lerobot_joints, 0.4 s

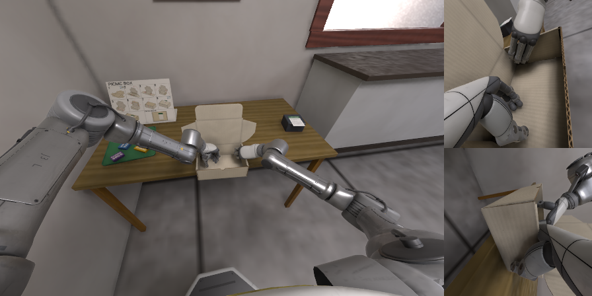R joints 21 45 -34 107 49 -41 -58, 671 -240 835, 69 -7 -72, 9 100 0, 6, tips 18 46 133, 24 69 134, 7 68 135, -11 67 130. L joints 92 24 -122 86 58 -15 57, 655 -56 822, -6 9 -99, -56 82 10, 40, tips 14 -23 134, 25 -79 136, 6 -80 136, -12 -79 131. Torso joints 743. Base. Head -11 44. Camera 130 -16 1446, 70 -13 -70, -19 -98 0
{"right_j1.pos": 21.0, "right_j2.pos": 45.4, "right_j3.pos": -34.0, "right_j4.pos": 107.0, "right_j5.pos": 49.1, "right_j6.pos": -40.7, "right_j7.pos": -58.0, "right_grip.pos": 6, "right_thumb_x.pos": 17.8, "right_thumb_y.pos": 45.8, "right_thumb_z.pos": 133.5, "right_index_x.pos": 24.0, "right_index_y.pos": 68.9, "right_index_z.pos": 134.0, "right_middle_x.pos": 6.9, "right_middle_y.pos": 67.9, "right_middle_z.pos": 135.0, "right_ring_x.pos": -11.3, "right_ring_y.pos": 67.4, "right_ring_z.pos": 130.4, "left_j1.pos": 91.7, "left_j2.pos": 23.6, "left_j3.pos": -122.3, "left_j4.pos": 86.5, "left_j5.pos": 58.5, "left_j6.pos": -15.4, "left_j7.pos": 56.7, "left_grip.pos": 39, "left_thumb_x.pos": 14.0, "left_thumb_y.pos": -22.8, "left_thumb_z.pos": 133.9, "left_index_x.pos": 24.6, "left_index_y.pos": -78.6, "left_index_z.pos": 135.7, "left_middle_x.pos": 6.2, "left_middle_y.pos": -80.0, "left_middle_z.pos": 135.7, "left_ring_x.pos": -11.5, "left_ring_y.pos": -79.1, "left_ring_z.pos": 131.5, "t1.pos": 743.1, "forward.pos": 0.0, "left.pos": 0.0, "turn_left.pos": 0.0, "pan.pos": -10.7, "tilt.pos": 44.3}

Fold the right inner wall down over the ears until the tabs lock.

{"right_j1.pos": 20.9, "right_j2.pos": 44.1, "right_j3.pos": -35.2, "right_j4.pos": 103.9, "right_j5.pos": 49.5, "right_j6.pos": -38.6, "right_j7.pos": -59.9, "right_grip.pos": 0, "right_thumb_x.pos": 18.7, "right_thumb_y.pos": 57.3, "right_thumb_z.pos": 129.7, "right_index_x.pos": 24.1, "right_index_y.pos": 70.0, "right_index_z.pos": 134.0, "right_middle_x.pos": 5.9, "right_middle_y.pos": 65.9, "right_middle_z.pos": 133.9, "right_ring_x.pos": -11.3, "right_ring_y.pos": 67.3, "right_ring_z.pos": 131.4, "left_j1.pos": 92.5, "left_j2.pos": 21.1, "left_j3.pos": -125.2, "left_j4.pos": 84.8, "left_j5.pos": 62.8, "left_j6.pos": -14.2, "left_j7.pos": 54.9, "left_grip.pos": 45, "left_thumb_x.pos": 14.2, "left_thumb_y.pos": -22.7, "left_thumb_z.pos": 133.9, "left_index_x.pos": 26.6, "left_index_y.pos": -93.3, "left_index_z.pos": 136.7, "left_middle_x.pos": 7.2, "left_middle_y.pos": -78.1, "left_middle_z.pos": 135.7, "left_ring_x.pos": -11.5, "left_ring_y.pos": -78.4, "left_ring_z.pos": 131.4, "t1.pos": 741.1, "forward.pos": 0.0, "left.pos": 0.0, "turn_left.pos": 0.0, "pan.pos": -10.7, "tilt.pos": 44.3}
